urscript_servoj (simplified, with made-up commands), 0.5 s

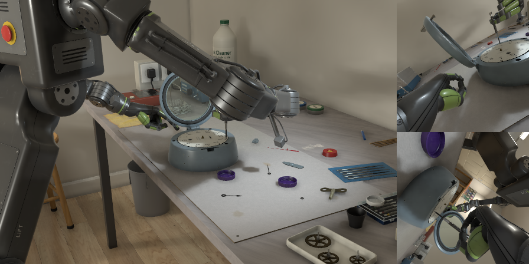R joints 29 50 -44 72 -38 77 -13, 464 -205 151, 59 79 -16, -81 59 -8, 0, tips 18 36 107, 19 52 107, 7 45 63, -10 43 56, -22 42 51. L joints 37 40 -80 98 1 -24 69, 449 43 26, 15 -34 -93, -83 47 -31, 0, tips 33 -78 94, 29 -110 122, 5 -40 64, -10 -38 59, -22 -37 54. Torso joints 474. Base. Camera -638 -989 554, 74 59 -33, 61 -79 -4
right: servoj([0.5091, 0.8790, -0.7741, 1.2568, -0.6572, 1.3488, -0.2332])
right: rq_move(255)
right: set_thumb([0.018, 0.036, 0.107])
right: set_index([0.019, 0.052, 0.107])
right: set_middle([0.007, 0.045, 0.063])
right: set_ring([-0.010, 0.043, 0.056])
right: set_little([-0.022, 0.042, 0.051])
left: servoj([0.6513, 0.6917, -1.4021, 1.7088, 0.0159, -0.4156, 1.1958])
left: rq_move(255)
left: set_thumb([0.033, -0.078, 0.094])
left: set_index([0.029, -0.110, 0.122])
left: set_middle([0.005, -0.040, 0.064])
left: set_ring([-0.010, -0.038, 0.059])
left: set_little([-0.022, -0.037, 0.054])
set_torso([0.474])
set_base([0.000, 0.000, 0.0000])

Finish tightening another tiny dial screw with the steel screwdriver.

right: servoj([0.4040, 0.9562, -0.7568, 1.4125, -0.5772, 1.1088, -0.2371])
right: set_thumb([0.019, 0.049, 0.101])
right: set_index([0.023, 0.037, 0.093])
right: set_middle([0.007, 0.046, 0.063])
right: set_ring([-0.011, 0.042, 0.056])
right: set_little([-0.021, 0.041, 0.052])
left: servoj([0.6542, 0.6930, -1.4035, 1.7121, 0.0187, -0.4182, 1.1952])
left: set_middle([0.005, -0.039, 0.065])
left: set_little([-0.022, -0.037, 0.055])
set_torso([0.473])
